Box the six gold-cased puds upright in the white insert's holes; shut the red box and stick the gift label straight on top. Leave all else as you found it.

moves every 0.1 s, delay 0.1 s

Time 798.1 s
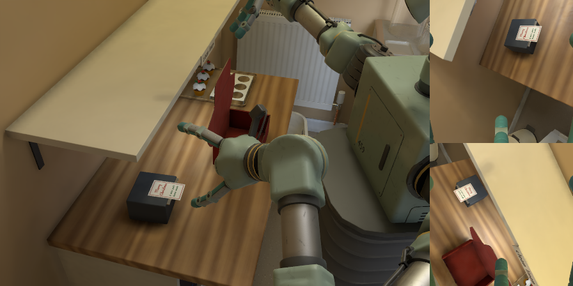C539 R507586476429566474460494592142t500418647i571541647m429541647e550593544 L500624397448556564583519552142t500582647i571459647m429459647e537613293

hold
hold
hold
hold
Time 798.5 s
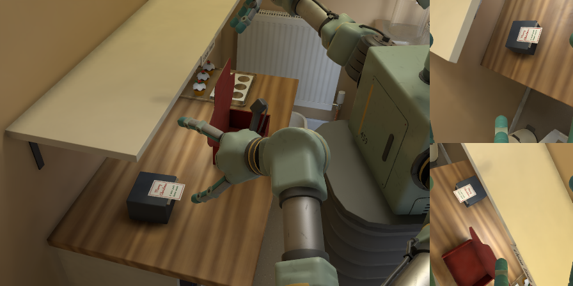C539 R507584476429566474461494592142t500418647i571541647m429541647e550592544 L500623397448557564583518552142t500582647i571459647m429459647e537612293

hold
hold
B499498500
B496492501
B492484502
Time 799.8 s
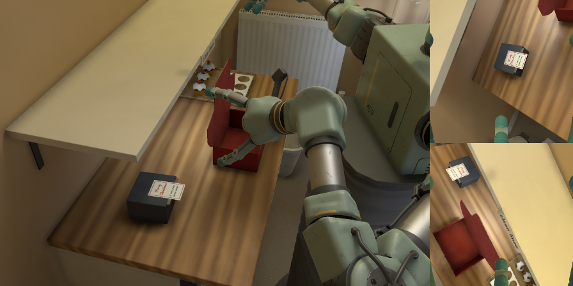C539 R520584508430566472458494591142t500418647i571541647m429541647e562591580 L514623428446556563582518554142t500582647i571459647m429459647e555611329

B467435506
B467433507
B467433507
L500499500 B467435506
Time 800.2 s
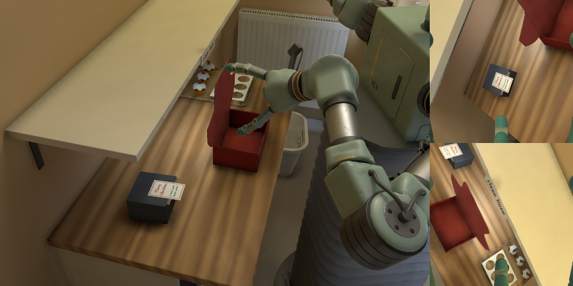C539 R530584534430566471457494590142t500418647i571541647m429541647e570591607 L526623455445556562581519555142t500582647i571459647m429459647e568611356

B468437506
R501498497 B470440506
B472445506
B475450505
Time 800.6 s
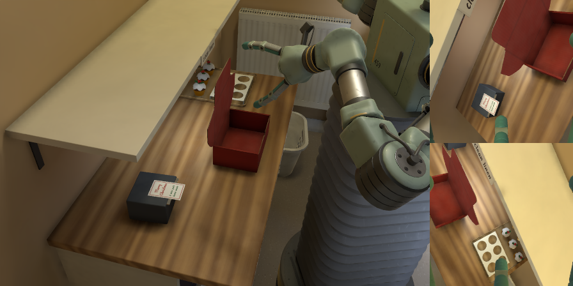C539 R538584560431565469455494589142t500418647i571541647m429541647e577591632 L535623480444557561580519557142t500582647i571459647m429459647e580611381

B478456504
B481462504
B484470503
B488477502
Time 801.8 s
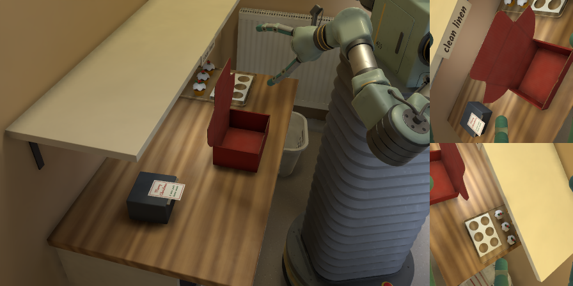C539 R545584581431566468454494588142t500418647i571541647m429541647e583591652 L544623502443556560579518558142t500582647i571459647m429459647e589611402

hold
hold
hold
hold
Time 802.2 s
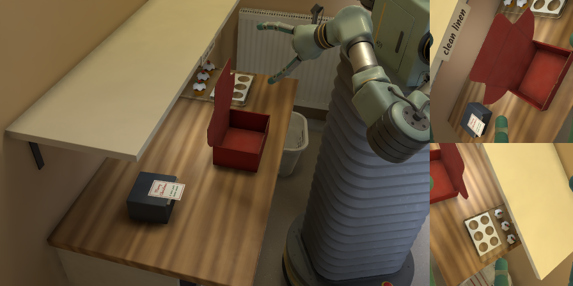C539 R546584582431566468454494588142t500418647i571541647m429541647e583591652 L544623503443556560579519558142t500582647i571459647m429459647e589611402

hold
hold
R502510504495501494500t500503500i497498500m503498500 L502501489503502497500t500497500i497502500m503502500
R501522508488502487500t500512500i490494500m510494500 L503505476507504493500t500488500i490506500m510506500
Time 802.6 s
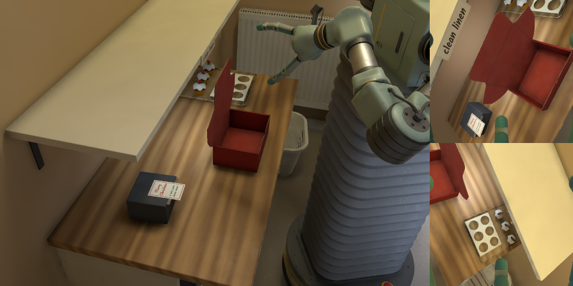C539 R546584582432566468454494588142t500418647i571541647m429541647e583592653 L544623502443556560579518558142t500582647i571459647m429459647e589612401

R499538511480504478500i490494500m510494500 L505509459513506488500t500488500i490506500m510506500
R499547511474506472500t500510499i491495499m509495499e532543523 L507512448519507485500t500490500i490505500m509505500
R498553507470508467500t500507499i491495499m509495499 L509515441526506483500t500494500i490505500m509505500
R498555503468510465500t500505500i496498500m504498500 L510518437532503482500t500495500i490505500m510505500
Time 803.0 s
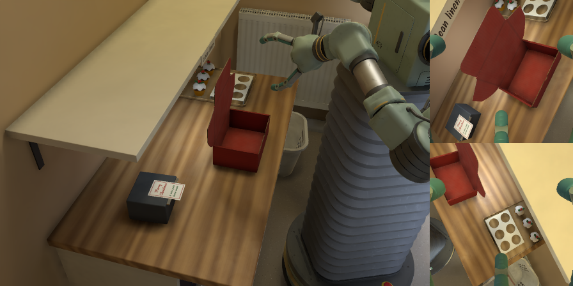C539 R545597585447572456460524588120t500432646i559534647m442534647e592605659 L546626490455554571584499554120t500568647i559466647m441466647e608620389

R497554498467512464500t500505500i495497500m504497500 L509521439536498481500t500495500i491506500m510505500
R497552494468515464500t500502501m504498501 L507525442539493481500t500494500i491506500m510506500
R498549490468517464500t500496500i499500500m501500500 L502528449541488480500t500493500i490506500m509506500
R499548488469520464500t500502500i499499500m502499500 L496531456542484479500t500492500i490506500m510506500
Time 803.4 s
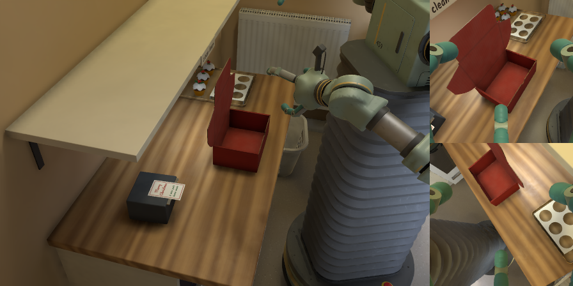C539 R545614584469570436490565575108t500437647i553531647m447530647e606610665 L549633471462530587579462548098t500561647i547473647m453473647e632630383

R501547488470524465500t500502500i497498500m502499500 L491532464543481478500t500491500i490506500m510506500
R502546489471527466500t500516500i481489499m518489499 L487532471542478477500t500491500i490506500m510506500
R502544493473530468500t500502500i498499500m501499500 L485531476542477477500t500492500i489506500m510506500
R500542497474532469500t500500499i504503500m496502500 L483530478540476476500t500491500i489506500m511506500
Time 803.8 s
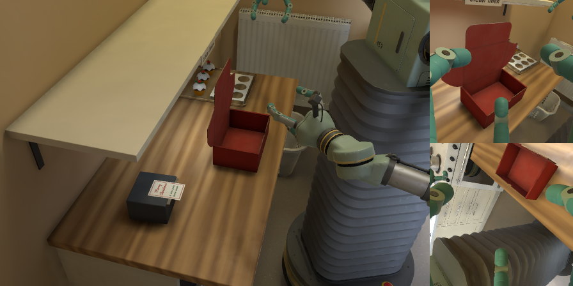C539 R545630579475556421537581546089t500444647i544525646m456525647e617603668 L545642459447499585556425535072t500550647i535480647m464479647e643644386

R498542502475535471500t500495500 L481528478539475475500t500488500i489506500m511506500
R495542506476537472500i505503500 L479526477538474474500t500488500i489506500m511506500
R493543510477539473500 L477524477536472473500t500487500i489507500m511507500
R490544512478539474500 L475523476534472471500t500487499i489507499m511507499
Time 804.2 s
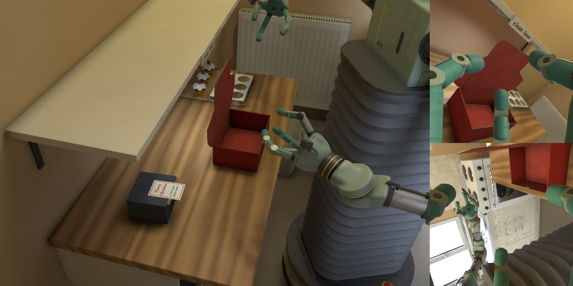C539 R543643579461544419572569503104t500440647i551530647m448530647e621599668 L537651451423484562526404508044t500537647i523487647m477487647e650660394

R489545514479540474500 L474521477532472469500t500487499i489506499m511506499
R487546515480540475500 L472521478530474467500t500487500i495503500m505503500
R487545516480541475500 L471522482529476464500t500488500i496502500m505502500e474507506
R487545516480541476500 L470524485529480462500t500491500i499501500m501501500
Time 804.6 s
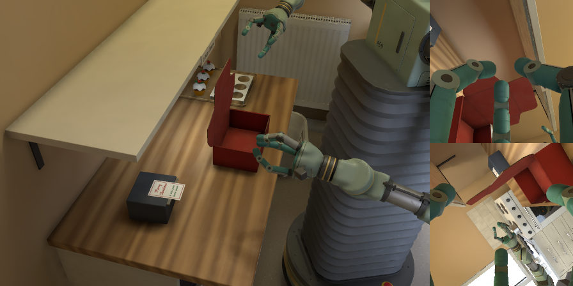C539 R539658584440541431579540454104t500440647i552530647m448530647e619603668 L528658443405497532494403474017t500521647i512493647m487493647e648666398

R487543517480542476500 L470525488530485460500t500493497i488507494m513507494
R488541518480542477500 L469524489531489459500t500496500i499501500m501501500
R488538518481543477500 L468522487533493460500t500493497i491505495m509505495e448466487
R489536518482543476500 L469518484535495462500t500502502i503497502m496498502e451464489
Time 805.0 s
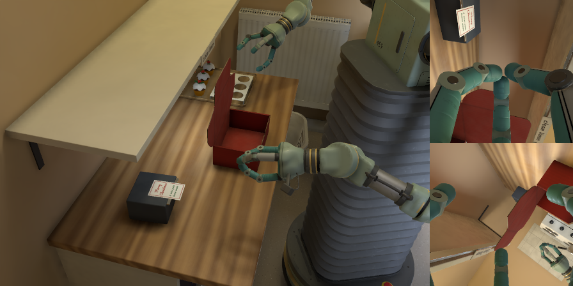C539 R533672590425546454555506417104t500440647i552530647m448530647e614613667 L517667439407531520463428441003t500512646i508496645m493496645e632659396

R491534518484543475500e482540491 L472516482537496466500t500501502e458469493
R493532518485542474500 L474513480539497471500t500502502e465475497
R496532518487542473500 L479512483536498478500i502499501e473487502
R496532517488542472500 L485511486530499485500
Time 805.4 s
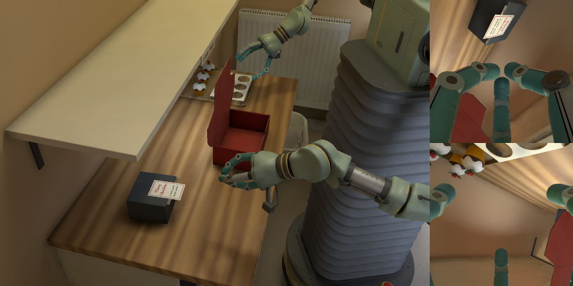C539 R529684596424562480508479403104t500440647i552530647m448530647e608626664 L508674433422552534448475418007t500512647i509494646m490495646e621651394

R496530515490542471500 L491508492521500492500
R495529513491542470500
R495524510492537473500
R495518507494530478500
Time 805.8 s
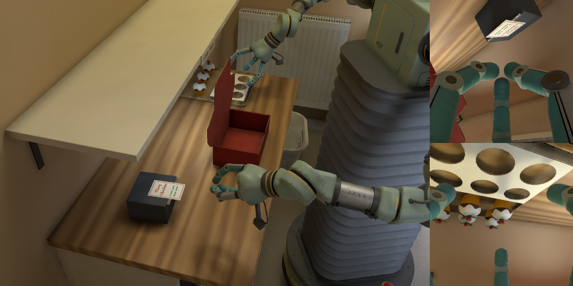C539 R528695602444583504455474415104t500440647i552530647m448530647e598637657 L505677430427550546447499415008t500512647i510494647m490495647e618651395

R497511504496520485500
hold
R501501501
hold
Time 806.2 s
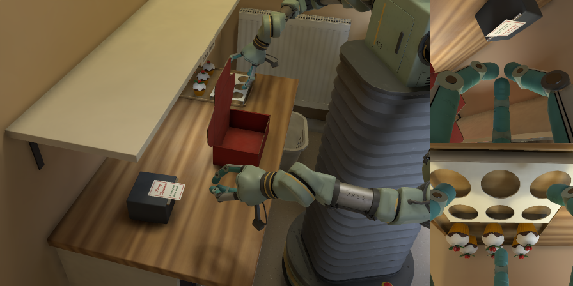C539 R527699603460591510434479428104t500440647i552530647m448530647e592640654 L504677431427550546447500415008t500512647i510494647m490495647e618651395

hold
hold
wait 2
R501498500 L502498501
R502498501 L502497501
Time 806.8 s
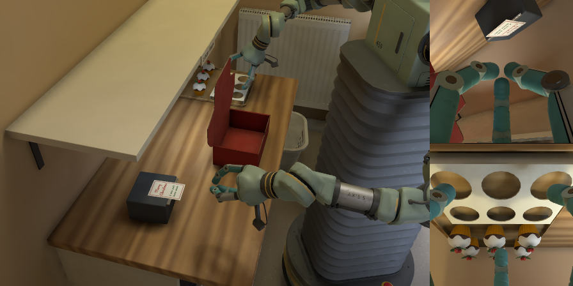C539 R527699603461591511433479428104t500440647i552530647m448530647e592640654 L505677431427550546447500415008t500512647i510494647m490495647e618652395

hold
hold
hold
R496504501498500492500
R491510503496500485500
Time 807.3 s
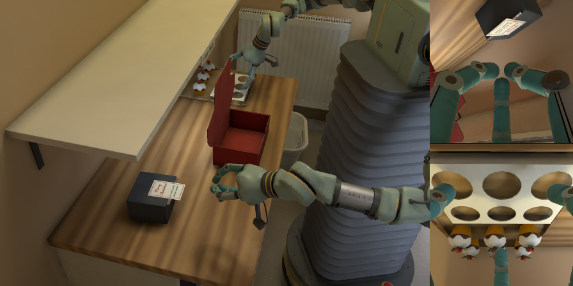C539 R527699604461591510433479428104t500440647i552530647m448530647e592640654 L505677431427550546447500415008t500512647i510494647m490495647e618651395

R487514504494500479500
R487516504493500477500
R489519502494500479500
R493522501495500483500
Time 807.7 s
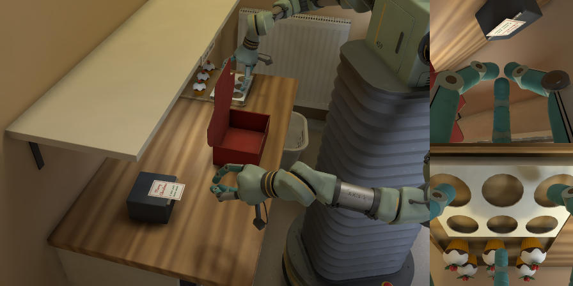C539 R524704605482598505430491429104t500440647i552530647m448530647e585642649 L505677431427550546447500415008t500512647i510494647m490495647e618651395

R497520500497500488500
R500516501498500493500
R501508500499500496500
hold
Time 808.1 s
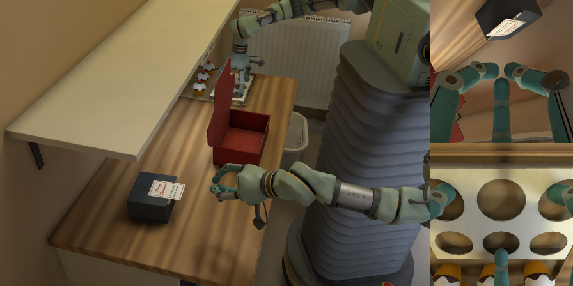C539 R523711605496600501429498429104t500440647i552530647m448530647e582644645 L505677431426550546447500415008t500512647i510494647m490495647e618651395

R501500500
hold
hold
Rt500493500i507504500m493504500
hold
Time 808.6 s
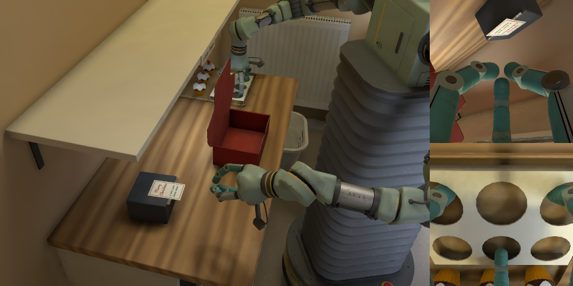C539 R523712605497600501429498429107t500438647i553531647m447531647e582644645 L505677431427550546447500415008t500512647i510494647m490495647e618651395

hold
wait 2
Rt500499499m498501499
R502497500500500502500i502500499
R504492499501500504500t500498499
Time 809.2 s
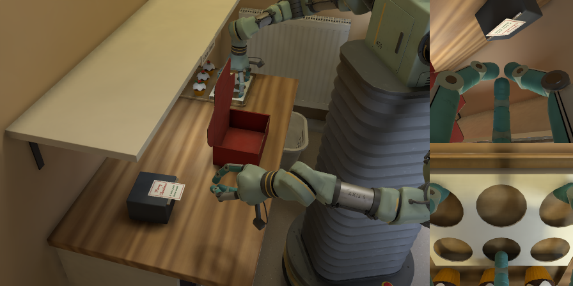C539 R523712605497600501429498429117t500433647i557534647m443533647e582644645 L505677431426550546447500415008t500512647i510494647m490495647e618651395

R510485496502500506500i502500499m497502499
R518476490503500508500
R530470482503500509500i502500500
R540466473502500508500m496503499
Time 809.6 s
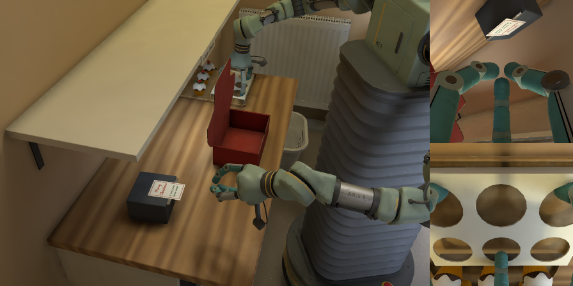C539 R526707603490599503429495429117t500433646i558534646m443533647e585641649 L505677431427550546447500415008t500512647i510494647m490495647e618651395

R547464467501500507500
R550464464501500506500t500498500i502500500m495503499
R548465460501500505500
R542468454501500504500
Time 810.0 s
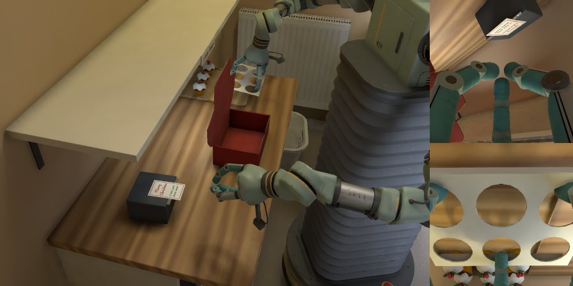C539 R540696593482598505430490429118t500433646i558534647m443533647e586637651 L505677431426550546447500415008t500512647i510494647m490495647e618651395

R530474445m494504499
R514482438500500500500
R499489434500500498500
R489495432499500496500t500498500i503500499e446508436
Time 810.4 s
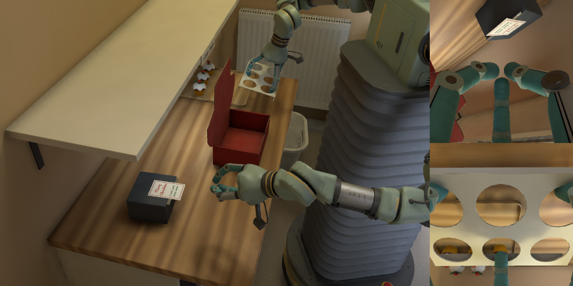C539 R549688575479598505430489429118t500433646i558534647m443533647e571638638 L505677431426550546447500415008t500512647i510494647m490495647e618651395

R483499432499501495500m493504498
R481501432498501495500
R480501433498500496500t500498500m493505498
R479501433498500496500i503500500e471506434
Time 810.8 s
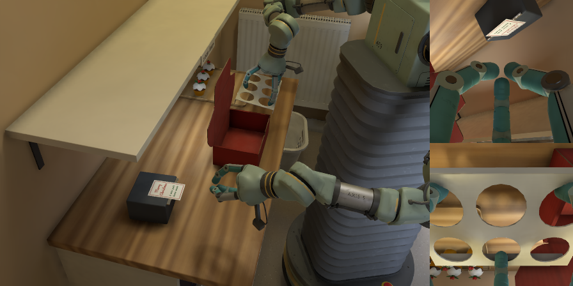C539 R544688553485599505429492430118t500433647i558534646m443533647e556639617 L505677431427550546447500415008t500512647i510494647m490495647e618651395

R478501434498500495500m492505498e477508434
R476502435498500495500e482509434
R476503440498500495500e487508438
R478504445498500495500e492509443
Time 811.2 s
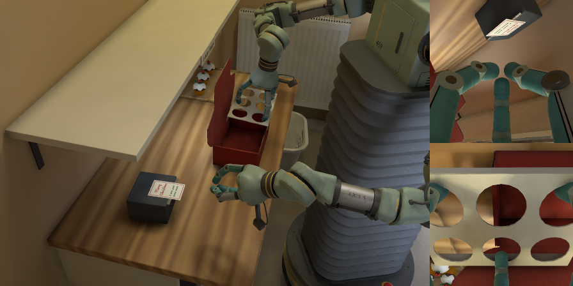C539 R536689531490599503429495430118t500433647i558534647m443533647e549641596 L505677430426550546447500415008t500512647i510494647m490495647e618651395

R482504455498500495500m491505497
R487504466498500496500
R492503479t500497499m491506497
R496501490i504499499
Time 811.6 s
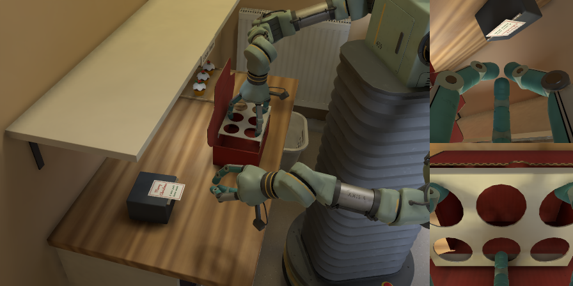C539 R530691516496600502429499430118t500433647i558534647m443533647e548643582 L505677430426550546447500415008t500512647i510494647m490495647e618651395

hold
Rm490506497
hold
hold
Ri504498499m490507497
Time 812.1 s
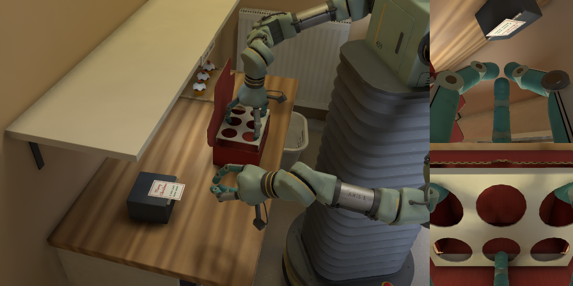C539 R530691514496600501429498430118t500433647i558534646m443533647e548643581 L505677430426550546447500415008t500512647i510494647m490495647e618651395

Rm489507497
hold
R501498502t500496499
Ri505498499
hold
Ri505499500m488508497
Ri505499500
hold
R501500501
R499504501m487509496
R498510501
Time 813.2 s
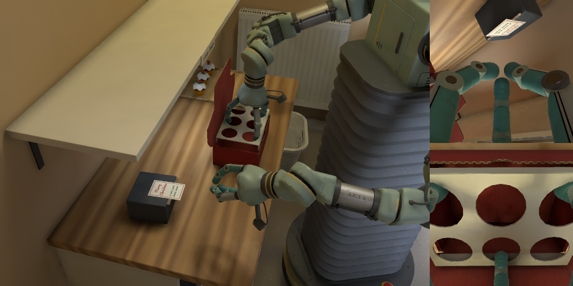C539 R529692514496600501429498430118t500432646i558534647m443533647e548644581 L505677430426550546447500415008t500512647i510494647m490495647e618651395

R498517501t500496500
R500526501m486509496
R501535501e515530495
R501539501m486509495e517533494
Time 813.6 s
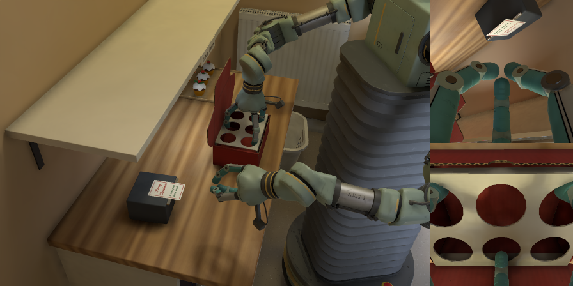C539 R529699514496600501429498430118t500433647i558534647m443533647e551649581 L505677430426550546447500415008t500512647i510494647m490495647e618651395

R501537501
R501530502m485509495
R500521502i505499499
R500512501t500496499
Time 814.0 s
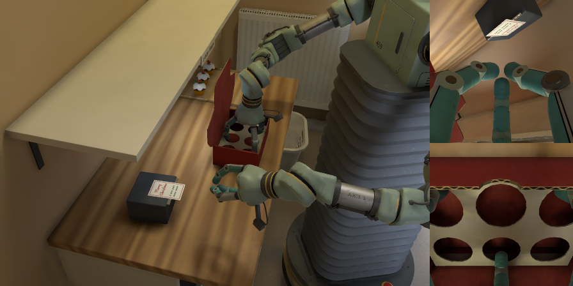C539 R529710514497600501429498430118t500432647i558534647m443533647e555658580 L505677430426550546447500415008t500512647i510494647m490495647e618651395

Rm485510495
R501501501
Ri505498498m484510494
hold
hold
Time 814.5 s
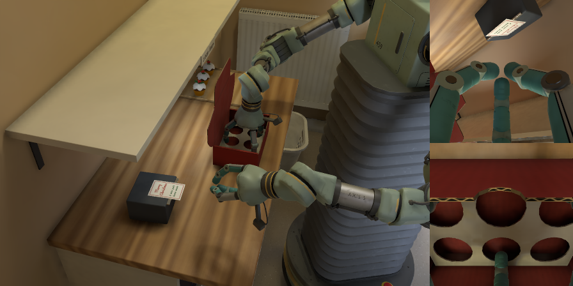C539 R528712514496600501429498430118t500433647i558534646m443533647e556659580 L505677430426550546447500415008t500512647i510494647m490495647e618651395

Rt500502500i499497500m495504498
Rt500504500i495496501m502499500
Rt500505500i494496501m504498500
hold
Rt500503500i497499500m504497500
Rm503498500
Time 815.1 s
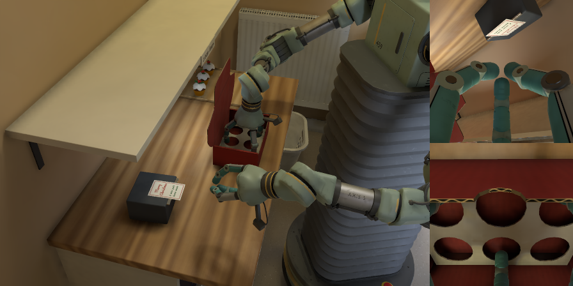C539 R528712514496600501429498430107t500438647i552530647m446531647e556659580 L505677430426550546447500415008t500512647i510494647m490495647e618651395

Rt500499500i497499500m503498500
Rt500504500i492495500m508496500
Rt500500499i499499500m501499500
Rt500505500i496498500m505497500
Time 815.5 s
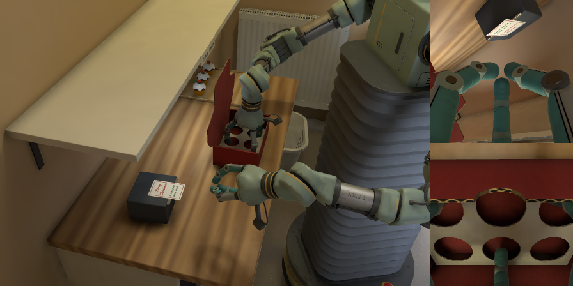C539 R528712514496600501429498430098t500440646i548527647m451528647e556659580 L505677430426550546447500415008t500512647i510494647m490495647e618651395

R501497501t500501500i504502500m497502500
R500491501
R500483501
R500471501
R501460501
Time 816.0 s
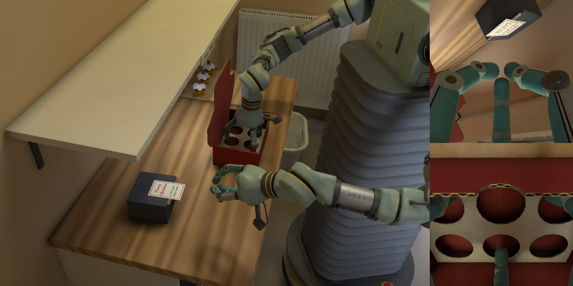C539 R528709514496600501429498430101t500441647i551529647m449529647e554656580 L505677430426550546447500415008t500512647i510494647m490495647e618651395

R501451502
R502450502e483466501
R502462502
hold
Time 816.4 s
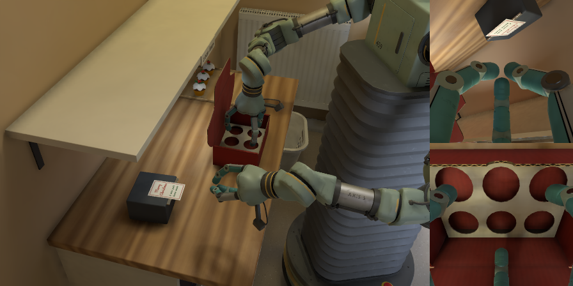C539 R528695515496600501429498430101t500441647i551529647m449530647e549645581 L505677430426550546447500415008t500512647i510494647m490495647e618651395

hold
R501497501
hold
hold
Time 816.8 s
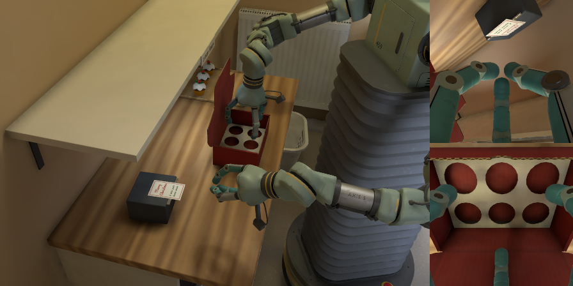C539 R528691514496600501429498430101t500441647i551529647m449530647e548644581 L505677430427550546447500415008t500512647i510494647m490495647e618651395

R505498511500500502500t500510500i493496500m507496500
R508497523501499505500t500513500i490494500m510494500
R513495542502498510500i490494500m510494500
R517494555503497513500i490494500m510494500e508499552
R521494564503497515500t500507500i490494500m510494500e513500560
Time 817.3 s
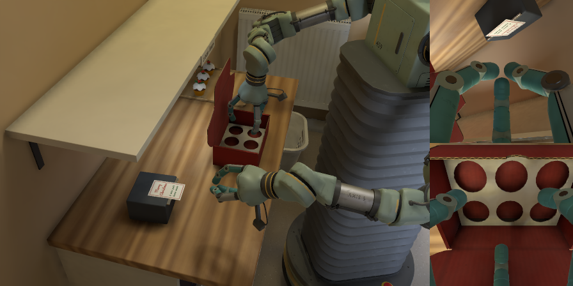C539 R530691522490599502430494429079t500453647i541524647m458524647e549643592 L505677430426550546447500415008t500512647i510494647m490495647e618651395

R523495567503497516500t500511500i489494500m510494500e518501562
R522497568504497516500t500511500i495498500m504497500e523502562
R518498567504497516500t500505500i495498500m505497500e528504562
R506500567504497514500t500502499i496498499m504498499e535508561
